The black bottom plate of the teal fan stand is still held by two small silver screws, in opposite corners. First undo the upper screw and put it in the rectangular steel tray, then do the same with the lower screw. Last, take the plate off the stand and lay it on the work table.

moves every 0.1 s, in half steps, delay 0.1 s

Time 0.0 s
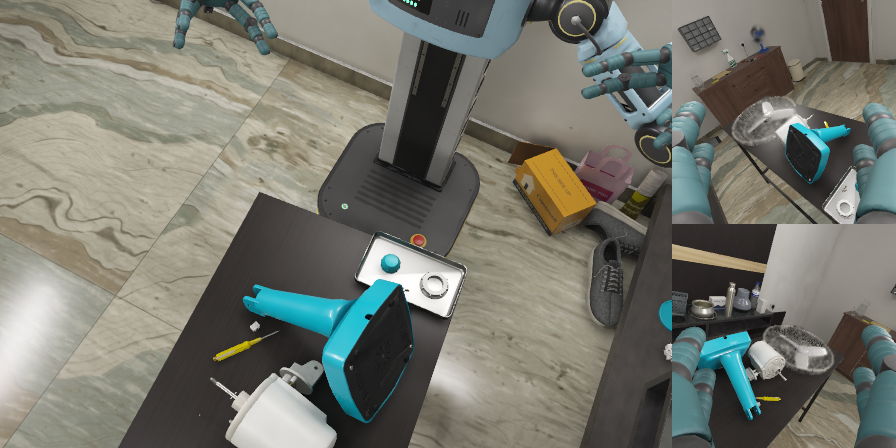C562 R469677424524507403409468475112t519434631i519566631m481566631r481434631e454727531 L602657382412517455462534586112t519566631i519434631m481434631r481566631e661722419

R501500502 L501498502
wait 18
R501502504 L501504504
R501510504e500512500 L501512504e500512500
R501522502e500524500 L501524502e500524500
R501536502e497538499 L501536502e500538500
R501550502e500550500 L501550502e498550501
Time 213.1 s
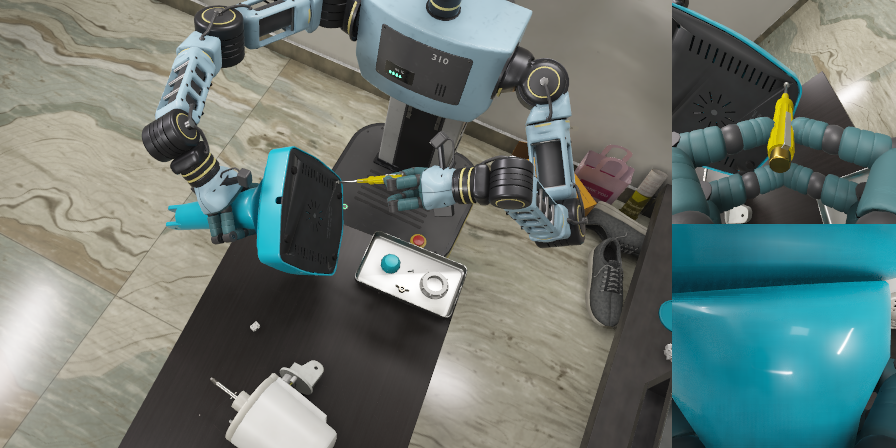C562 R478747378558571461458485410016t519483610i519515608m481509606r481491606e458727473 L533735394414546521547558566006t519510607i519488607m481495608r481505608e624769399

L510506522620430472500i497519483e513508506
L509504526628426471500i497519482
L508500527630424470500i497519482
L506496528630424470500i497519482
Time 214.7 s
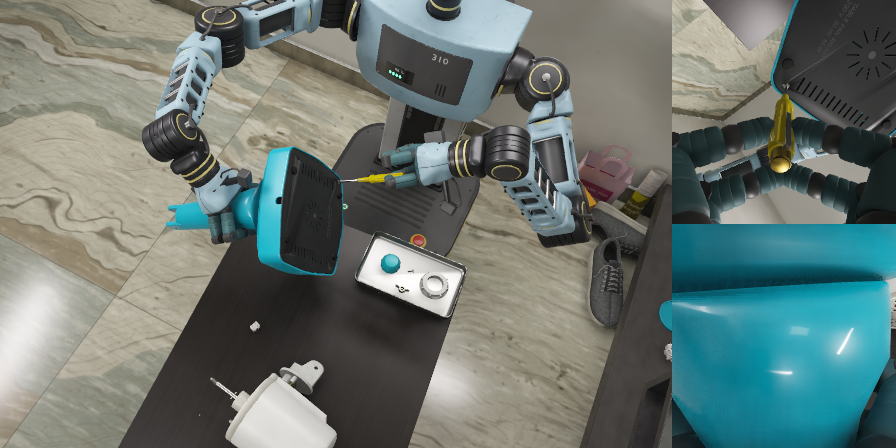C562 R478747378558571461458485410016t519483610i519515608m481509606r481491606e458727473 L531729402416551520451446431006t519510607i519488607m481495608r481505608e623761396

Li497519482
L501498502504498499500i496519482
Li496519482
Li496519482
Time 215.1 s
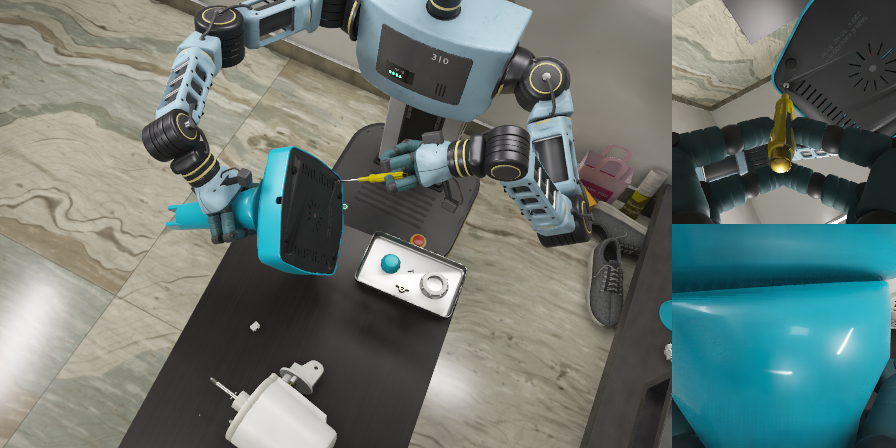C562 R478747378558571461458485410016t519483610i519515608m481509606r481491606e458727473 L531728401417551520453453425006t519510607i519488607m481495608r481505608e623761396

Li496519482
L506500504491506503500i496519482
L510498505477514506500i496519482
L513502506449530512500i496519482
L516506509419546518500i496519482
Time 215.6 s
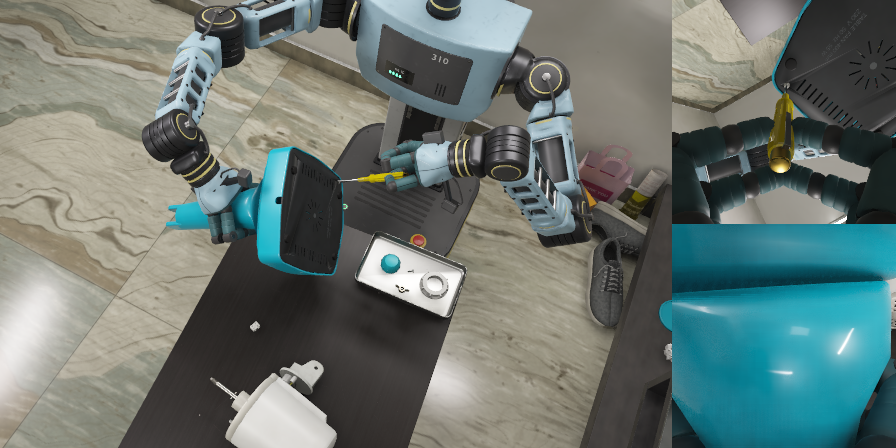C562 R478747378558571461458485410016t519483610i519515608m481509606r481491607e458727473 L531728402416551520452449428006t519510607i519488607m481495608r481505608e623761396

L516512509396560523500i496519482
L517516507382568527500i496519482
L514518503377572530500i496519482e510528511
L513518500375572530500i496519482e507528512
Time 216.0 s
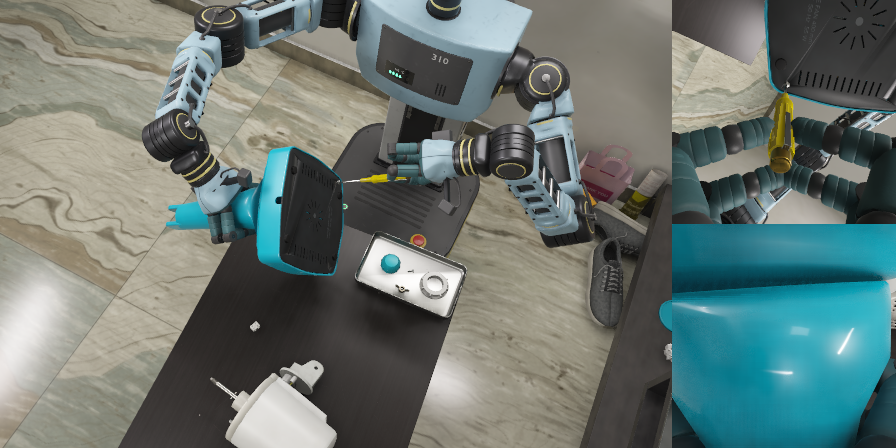C562 R478747378558571461458485411016t519483610i519515608m481509606r481491607e458727474 L533730402416551518446419476006t519510607i519488607m481495608r481505608e625763397

L511518494374572528500i496519482e507530512
L509518490374572528500i496519482
L508516487374572528500i496519482
L505514485374574528500i496519482
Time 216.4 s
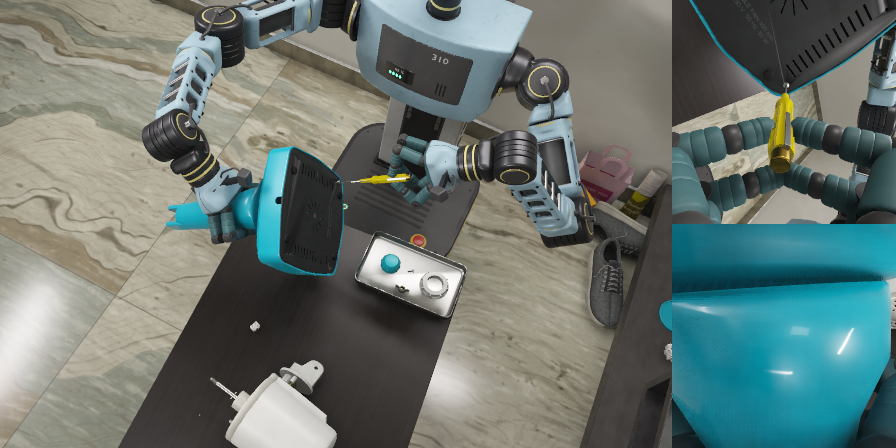C562 R478747378558571461458485411016t519483610i519515608m481509606r481491607e458727473 L535733401415549517465422552006t519510607i519488607m481495608r481504608e627767399

L502510482374574528500i496519482
L500506481374574528500i496519482
L497502480377572530500i496519482e486512503
L496498478377572530500i496519482e481508500
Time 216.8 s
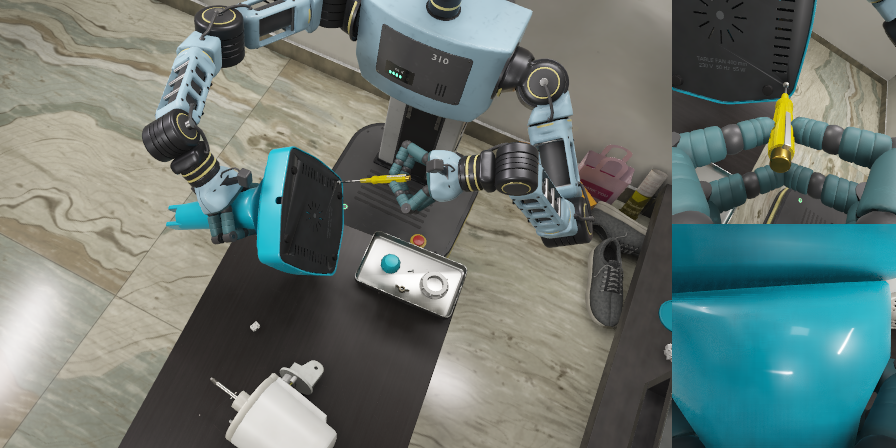C562 R478747378558571461458485411016t519483610i519515608m481509606r481491607e458727473 L535735399414548518506474596006t519510607i519488607m481495608r481504608e627770400

L493494479375572530500i496519482
L491490482375572530500i496519482
L491492488400556523500i496519482
L494494496437536514500i496519482
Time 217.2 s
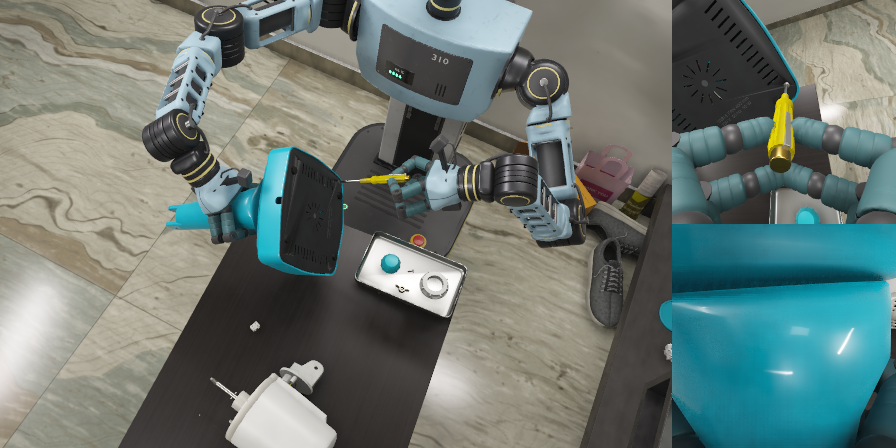C562 R478747378558571461458485411016t519483610i519515608m481509606r481491607e458727474 L534734395414546520541541581006t519510607i519488607m481495608r481504608e625770400

L497498499i496519482
L499498503i496519482
Li496519482
Li496519482
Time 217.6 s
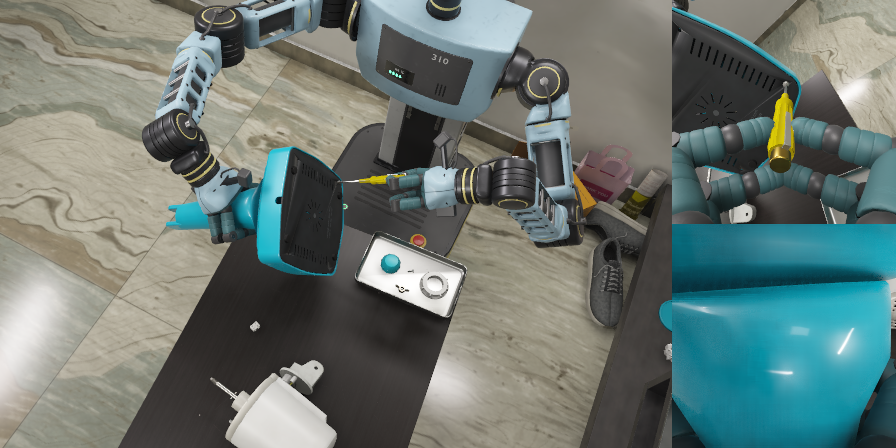C562 R478747378558571461458485411016t519483610i519515608m481509606r481491607e458727474 L533734394414546521549563560006t519510607i519488607m481495608r481505608e623770399

Li496519482
Li496519482
Li496519482
L499500503i496519482
L495502504i496519482
Li496519482
Li496519482
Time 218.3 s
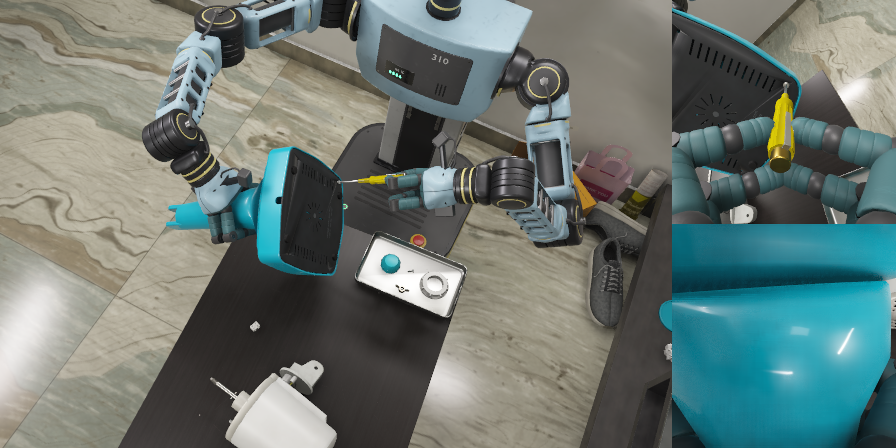C562 R478747378558571461458485411016t519483610i519515608m481509606r481491607e458727474 L533734394414546521549564560006t519510607i519488607m481495608r481505608e623770399

Li496519482
Li496519482
Li496519482
Li496519482
Li496519482
L502502506528484494500i496519482
L507506512567460484500i496519482
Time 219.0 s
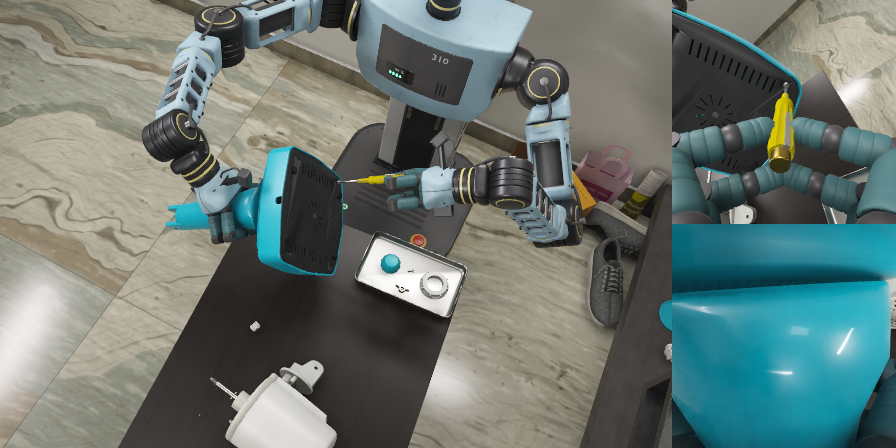C562 R478747378558571461458485410016t519483610i519515608m481509606r481491606e458727473 L533734394414546521549563560006t519510607i519488607m481495608r481505608e623770399

L511508517602440476500i496519482e513510506
L512506521620430472500i496519482
L509504524628426471500i496519482
L507500525630424470500i496519482
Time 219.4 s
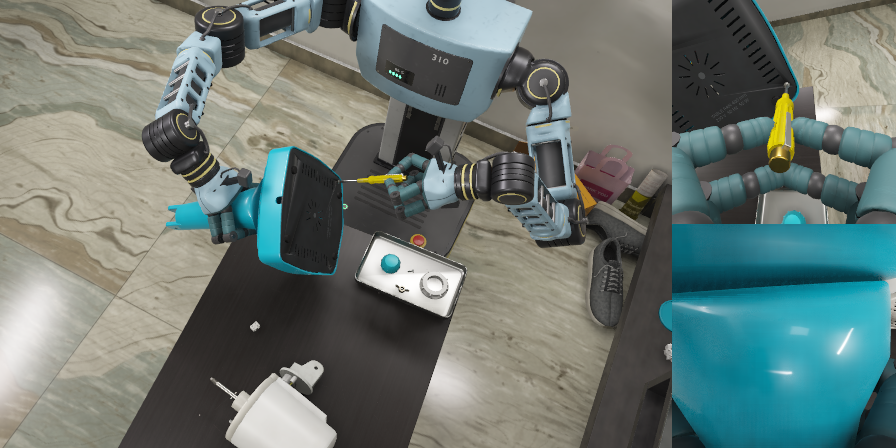C562 R478747378558571461458485410016t519483610i519515608m481509606r481491606e458727473 L534736396414547519530517594006t519510607i519488607m481495608r481505608e625771400

L503494526630424470500i496519482
L501490527631424470500i496519482e498490494
L500486523631424470500i496519482e493486492
L497484520631424470500i496519482e488484491
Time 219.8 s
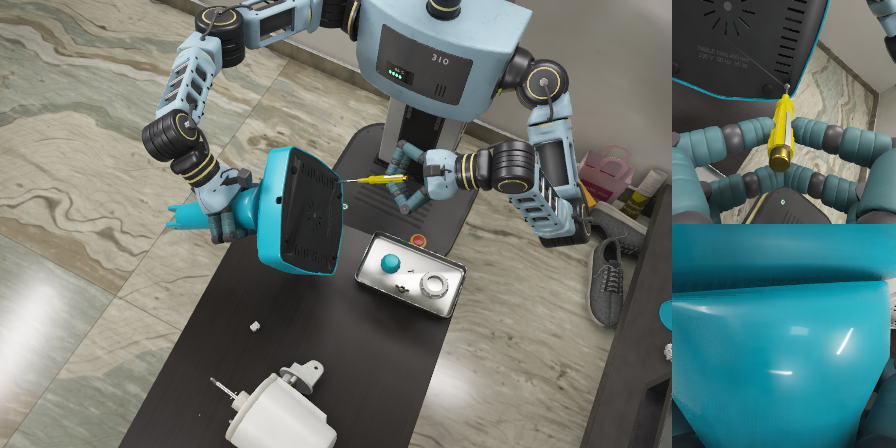C562 R478747378558571461458485410016t519483610i519515608m481509606r481491606e458727473 L534735400414548517488448584006t519510607i519488607m481495608r481505608e627770400

L493480517631424470500i496519482e485478488
L492478513631424470500i496519482e481474488
L490478508631424470500i496519482
L488476502631424470500i496519482
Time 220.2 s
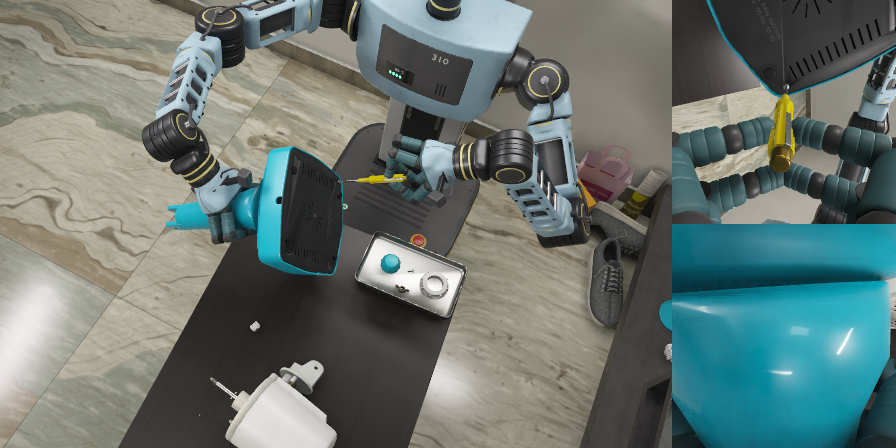C562 R478747378558571461458485410016t519483610i519515608m481509606r481491606e458727473 L533732403415550518453414519006t519510607i519488607m481495608r481505608e625767398

L489478498631424470500i496519482
L489480493629424468500i496519482
L492484495602440476500i496519482
L494490496563462486500i496519482
